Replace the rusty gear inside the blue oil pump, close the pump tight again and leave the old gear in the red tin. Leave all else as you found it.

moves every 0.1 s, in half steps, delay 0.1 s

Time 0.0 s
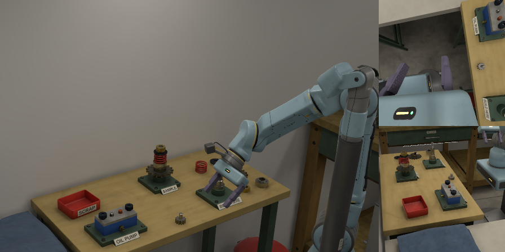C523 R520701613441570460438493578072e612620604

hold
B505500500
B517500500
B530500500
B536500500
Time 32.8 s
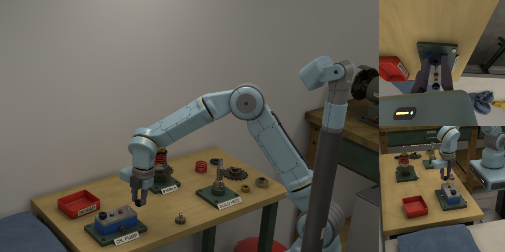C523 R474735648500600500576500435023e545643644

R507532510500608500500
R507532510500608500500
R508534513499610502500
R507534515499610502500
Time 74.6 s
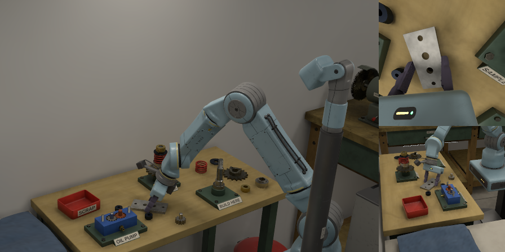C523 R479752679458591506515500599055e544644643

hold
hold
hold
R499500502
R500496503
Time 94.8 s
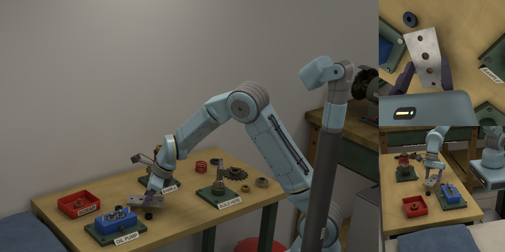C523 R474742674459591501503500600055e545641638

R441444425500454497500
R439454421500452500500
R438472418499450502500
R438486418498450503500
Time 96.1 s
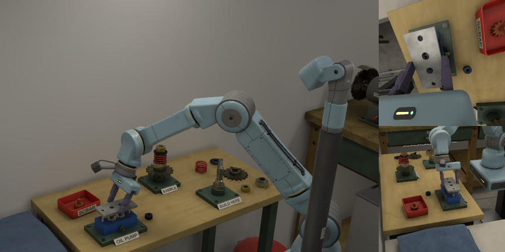C523 R450732642466591474439500579055e537647633

R501502498
R501506498
R500512500
R500518500
R500522500
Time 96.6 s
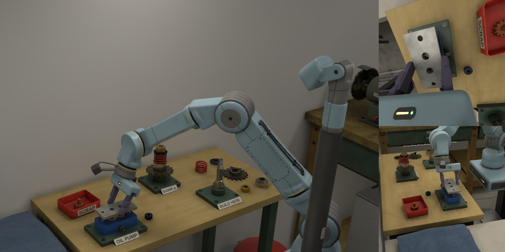C523 R450734642466591474439500579055e536647633

R502524501
R502520501
R500514500
R500506500
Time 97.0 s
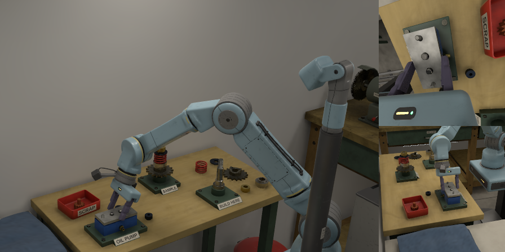C523 R450739642466591474439500579055e535649634

R500502500
hold
hold
R500502500500500500510
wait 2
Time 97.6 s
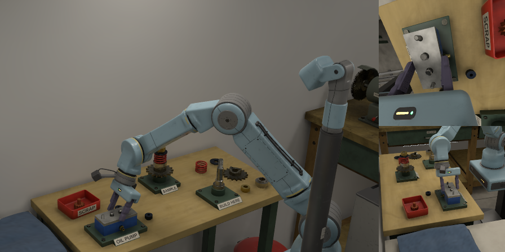C523 R450739642467591474439501579057e534649635

hold
R499498502
R499496502
R498488503502498501500
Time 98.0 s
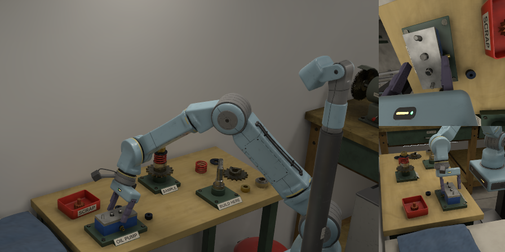C523 R450739642467591474439500579066e534650635

R496474505
R496464505506486502493
R495462506516466505500
R497468508527442507483
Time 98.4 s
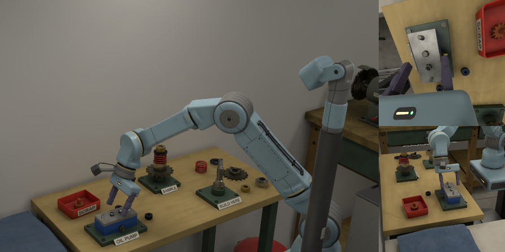C523 R450733643467591475433497574060e535648634

R497478510536420509500
R501494516540408507484
R506508519538402505500
R509518521535400503491
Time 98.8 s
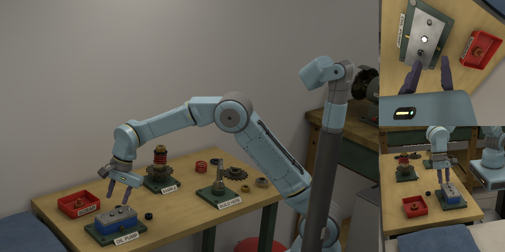C523 R450730646476595482404479518036e536649636

R510524524533398502500
R507530527530396500500
R508532530527394497500
R508530530525396496500
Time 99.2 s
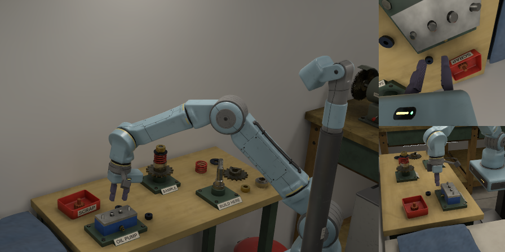C523 R451735652487599489420483442032e533653641

R511530533522394494500
R510530530517406493500
R509528529513420492500
R508524520509442494500
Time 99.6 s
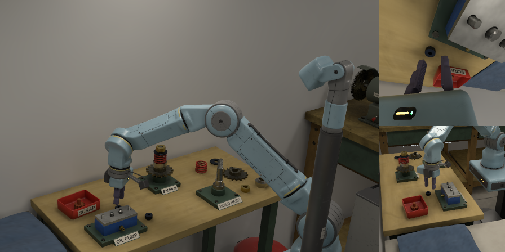C523 R454743659498600498489498401032e530660648

R503518512505468496500
R502510504501486498500
hold
hold
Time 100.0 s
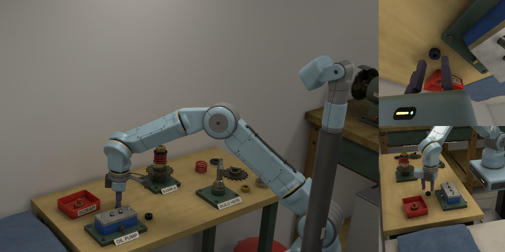C523 R454745661500600500504500400032e529661649

hold
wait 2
R500512500
R502522501
R500524503
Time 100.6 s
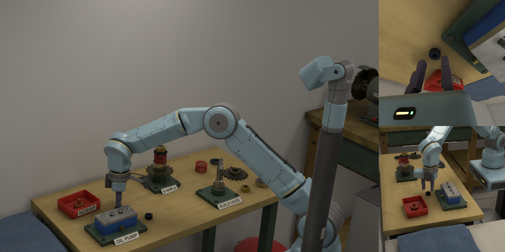C523 R454746661500600500504500400032e529661649

R500518503500500500468
R500510503
R500502503
hold
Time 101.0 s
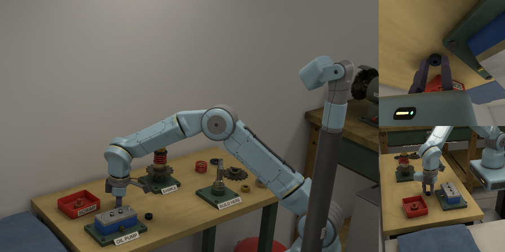C523 R455750661500600500504500400024e528663650

hold
R500500500
hold
hold
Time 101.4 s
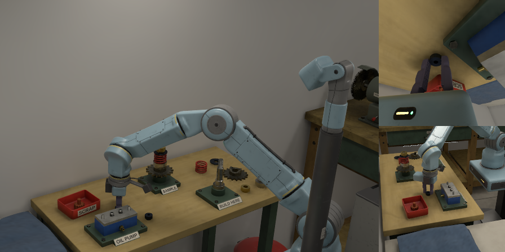C523 R455750662500600500504500400023e528663650

hold
R501492498500498500500
R501482496500490500500
R499470487500472500500
R499462477500450500500
R497456466503424500500
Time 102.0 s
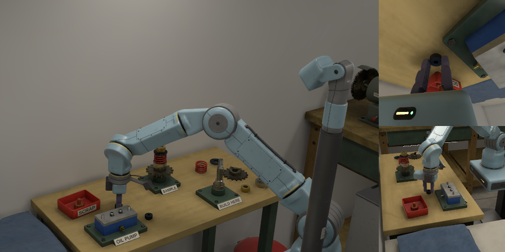C523 R455747660500600500514500401023e529662650

R498454459503404500500
R496460455500394500500
R495464459500394500500
R493470458502390501500
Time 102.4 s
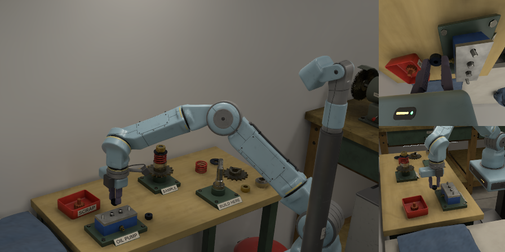C523 R454737652500600500572500431023e531658649

R492474457502390501500
R488480459500390500500
R485486459500392500500
R485490459500394500500e487516501
